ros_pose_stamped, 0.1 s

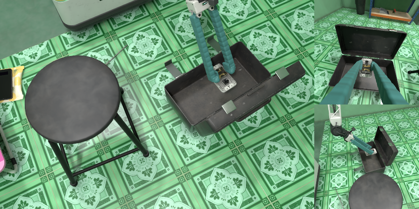R 889 215 203, 60 7 -80, 11 -99 0, 45. Camera 1339 -231 1315, -36 14 -92, 44 90 -4
pose: {position: {x: 0.8894, y: 0.2150, z: 0.2034}, orientation: {x: -0.947, y: -0.052, z: -0.317, w: 0.017}}
gripper: {position: 0.0445}

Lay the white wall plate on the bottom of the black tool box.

pose: {position: {x: 0.8895, y: 0.2150, z: 0.1581}, orientation: {x: -0.946, y: -0.052, z: -0.319, w: 0.017}}
gripper: {position: 0.0355}
